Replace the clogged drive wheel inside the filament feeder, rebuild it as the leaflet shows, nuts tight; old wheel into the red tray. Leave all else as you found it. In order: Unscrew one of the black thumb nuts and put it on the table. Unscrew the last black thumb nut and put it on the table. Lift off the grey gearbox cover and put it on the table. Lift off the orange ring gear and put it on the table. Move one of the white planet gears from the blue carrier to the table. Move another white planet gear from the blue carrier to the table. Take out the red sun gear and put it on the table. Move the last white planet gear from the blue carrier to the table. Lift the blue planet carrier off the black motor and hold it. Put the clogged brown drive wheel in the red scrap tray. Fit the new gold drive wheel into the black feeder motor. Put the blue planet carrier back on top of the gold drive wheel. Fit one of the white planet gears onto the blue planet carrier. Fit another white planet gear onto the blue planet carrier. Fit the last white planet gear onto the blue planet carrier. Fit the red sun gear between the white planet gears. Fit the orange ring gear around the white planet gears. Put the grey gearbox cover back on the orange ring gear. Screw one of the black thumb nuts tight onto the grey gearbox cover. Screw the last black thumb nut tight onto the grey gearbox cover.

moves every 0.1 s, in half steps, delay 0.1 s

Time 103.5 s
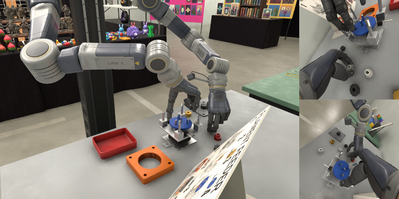C526 R528588409500600500583500555086t515496624i524598626m506597625r490540566l478539560e430539389 L560614423500600500512500599016t515468625i524438626m506438626r490458556l478458551e554550525

Lt500501499i501497500m501497500
Lt500502500i501496500m500496500
Lt500504500i500496500m500495500
Lt500507500i499494500m500494500r500500503l500501504
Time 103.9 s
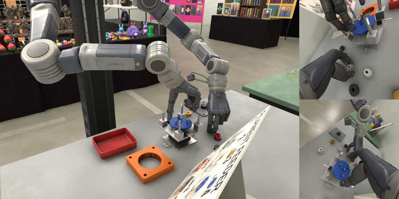C526 R528589409500600500584500555086t515496624i524598626m506597625r490540566l478539560e430539389 L560614423500600500512500599022t515471624i525434626m507434625r490458556l478458551e553550525

Lr500501504l500501503
Lm500498500r500502507l501502506
Lr500500504l500500503
Lr500500504l500500503
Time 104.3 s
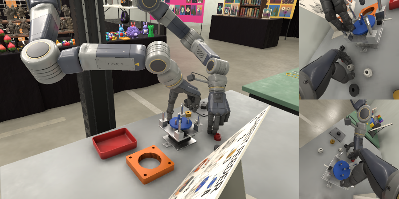C526 R528589409500600500584500555086t515496624i524598626m506597625r490540566l478539560e430539389 L560614423500600500512500599032t515477624i524429626m507429626r490459562l478460556e553550525

Lr500500502l500500502
Lr500500502
R496498500 Lr500500502
L496498500r500501501l501500501
Lr500501501
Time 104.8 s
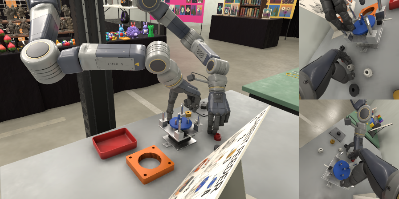C526 R528588409500600500584500555086t515496624i524598626m506597625r490540566l478539560e430539389 L559614423500600500512500599032t515477624i524429626m507429626r490459565l478460558e553550525

hold
Ll500501501
hold
R497510501
R496528500
R496540500
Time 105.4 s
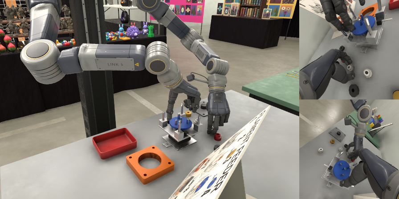C526 R528590409500600500584500555086t515496624i524598626m506597625r490540566l478539560e430541390 L559614423500600500512500599032t515477624i524429626m507429626r490460566l479461560e553550525

R497540501
R497532501t500505500i500496500m500495500
R497516501
R497504501t500505500i500496500m500495500
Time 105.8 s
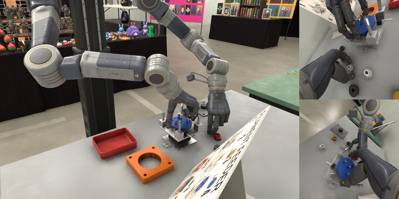C526 R527598408500600500584500555081t515499624i524595626m506595625r490540566l478539560e430544392 L559614423500600500512500599032t515477624i524429626m507429626r490460566l479461560e553550525

R497500501t500505500i500496500m500495500
Rt500505500i500496500m500495500
Rt500505500i500496500m500495500
Rt499500500i500501500m500499500
